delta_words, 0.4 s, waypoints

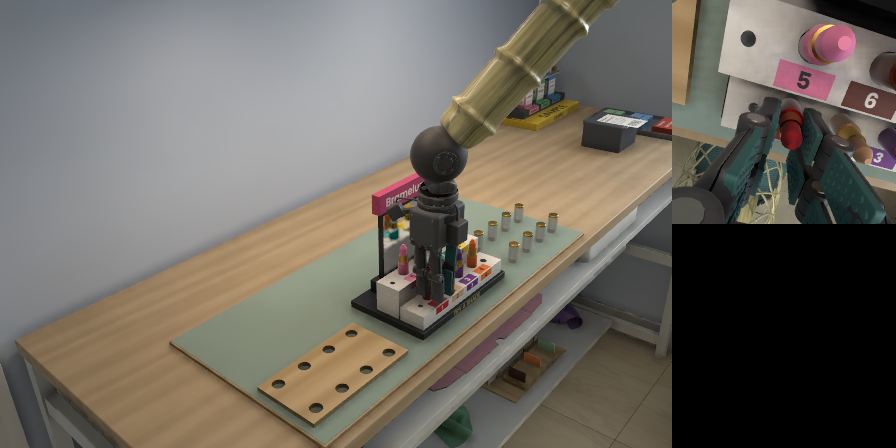R 139 578 928, 0 100 -1, 69 1 73, 18. Base. Camera 1519, -2 44 90, 100 5 0

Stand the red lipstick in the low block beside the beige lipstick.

R down 7 tipaway 0 close 18 B500500500
